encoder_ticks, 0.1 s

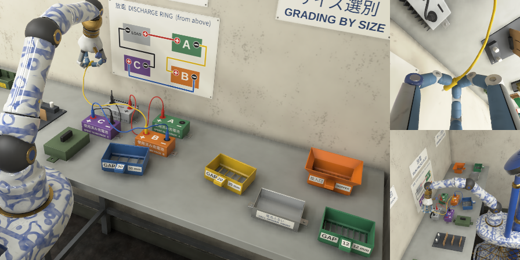R joints -11 35 -1 64 14 71 -106, 633 166 1032, 14 25 -96, -41 90 17, 8, tips 0 -15 132, 9 8 130, -6 7 131. Torso joints 472. Base. Camera -566 -753 1690, 79 30 -54, 39 -92 6
1918,2448,2038,2772,2205,2857,841,8,0,-15,132,9,8,130,-6,7,131,472,0,0,2048

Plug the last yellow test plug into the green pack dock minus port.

1950,2406,2017,2823,2244,2834,931,1,0,-1,123,-4,-2,119,6,-3,118,472,0,0,2048
